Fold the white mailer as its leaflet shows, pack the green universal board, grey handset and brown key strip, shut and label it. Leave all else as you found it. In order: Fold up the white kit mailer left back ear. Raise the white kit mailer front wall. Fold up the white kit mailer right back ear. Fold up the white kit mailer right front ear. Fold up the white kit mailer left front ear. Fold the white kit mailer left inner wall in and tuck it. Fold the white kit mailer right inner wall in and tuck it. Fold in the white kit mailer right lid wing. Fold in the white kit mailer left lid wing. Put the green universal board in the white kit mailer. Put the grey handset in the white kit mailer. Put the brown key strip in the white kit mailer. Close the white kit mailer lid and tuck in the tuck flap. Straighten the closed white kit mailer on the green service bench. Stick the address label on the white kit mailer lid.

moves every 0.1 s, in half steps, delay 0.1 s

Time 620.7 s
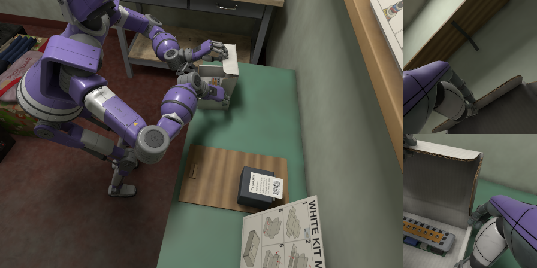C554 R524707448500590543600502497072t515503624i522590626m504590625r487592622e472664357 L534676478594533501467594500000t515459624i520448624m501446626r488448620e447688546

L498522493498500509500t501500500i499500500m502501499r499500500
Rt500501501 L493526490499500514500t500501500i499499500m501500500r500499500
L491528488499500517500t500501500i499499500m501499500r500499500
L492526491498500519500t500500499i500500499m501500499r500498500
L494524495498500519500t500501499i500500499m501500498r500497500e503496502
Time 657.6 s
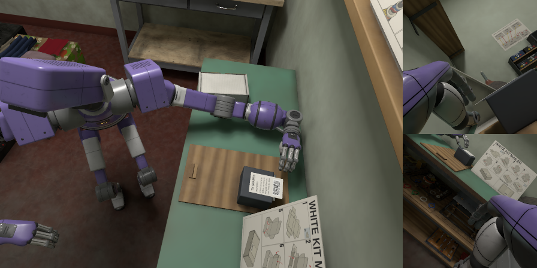C554 R390711302518598500598482500072t515503624i521590626m504590625r487592622e303663348 L584706364476553419515585551019t515470624i521436625m504436625r487435622e533702431

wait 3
L495500484
L490500467
L489502462
L490500467
L491500473
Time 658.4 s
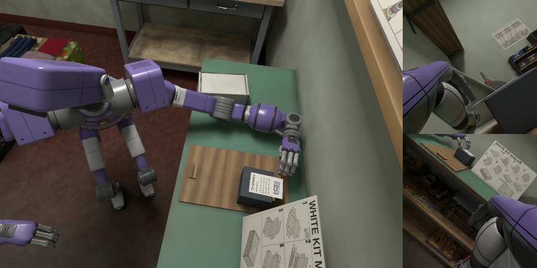C554 R390711302518598500598482500072t515503624i521590626m504590625r487592622e303663348 L582706359476553419516585551019t515470624i521436625m504436625r487435622e532704430

L492500474
L493502477
L496500479
L497500488
hold
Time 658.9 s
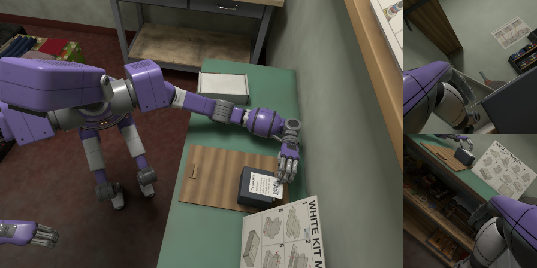C554 R390711302518598500598482500072t515503624i521590626m504590625r487592622e303663348 L580706353476553419516585551019t515470624i521436625m504436625r487435622e531706428

hold
hold
Lt500496500i500505500m500505500r500506500
hold
Lt500496500i500505500m500505500r500506500
Lt500496500i500505500m500505500r500506500
